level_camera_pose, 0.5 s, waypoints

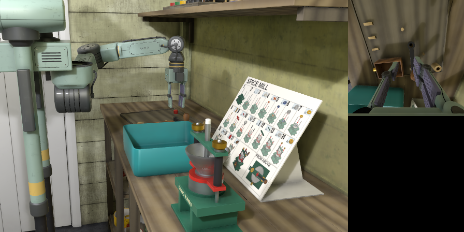R 13 328 1464, 0 100 -1, 94 0 33, 37. Base. Camera 448, 0 25 97, 100 -1 0
R503582616500600499594500533037 B500500500

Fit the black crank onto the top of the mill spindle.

R504588627500600500590500543037
